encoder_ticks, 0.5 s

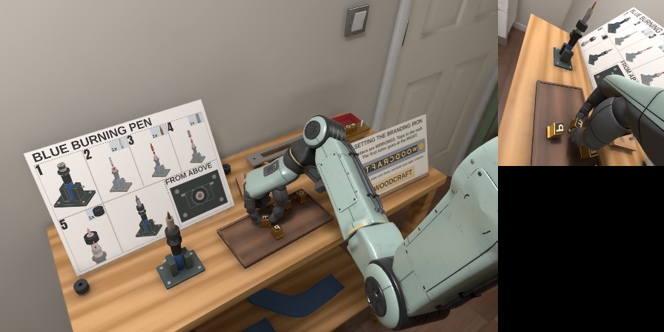R joints 2 9 97 36 -94 -70, 532 106 858, 0 0 -100, 28 96 0, 7, tips 19 36 149, 21 72 151, 8 52 90, -13 49 80. Torso joints 716. Base. Camera -63 294 1532, 75 -19 -63, -26 -96 -2
2074,2145,3150,2456,978,1255,7,19,36,149,21,72,151,8,52,90,-13,49,80,716,0,0,2048

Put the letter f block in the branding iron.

2088,2149,3200,2460,953,1304,0,20,52,145,23,56,145,8,52,84,-13,49,75,716,0,0,2048
